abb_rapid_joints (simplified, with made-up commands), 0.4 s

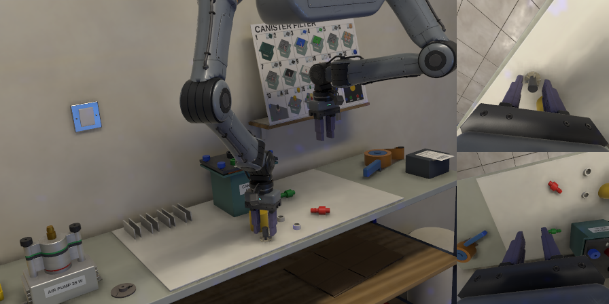R joints -35 13 -18 126 11 -88 11, 210 -190 238, 0 0 -100, -1 100 0, 34. L joints -21 28 -51 90 1 -55 -4, 103 151 39, 0 0 -100, 86 51 0, 41. Torso joints 734. Base. Camera -977 865 651, 84 -48 -27, -52 -85 -9
T_ROB_R: MoveAbsJ [-35.3,13.1,-18.4,125.9,11.3,-88.3,10.7], v10, fine, tool0;
T_ROB_R: g_MoveTo 34.5;
T_ROB_L: MoveAbsJ [-21.2,27.8,-50.8,89.8,0.8,-55.2,-4.0], v10, fine, tool0;
T_ROB_L: g_MoveTo 40.5;
Set_torso [733.6];
Set_base [0.0,0.0,0.0];

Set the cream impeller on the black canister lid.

T_ROB_L: MoveAbsJ [-21.0,27.6,-51.0,89.7,1.1,-55.8,-4.1], v10, fine, tool0;
T_ROB_L: g_MoveTo 9.5;
Set_base [-0.1,0.0,0.0];
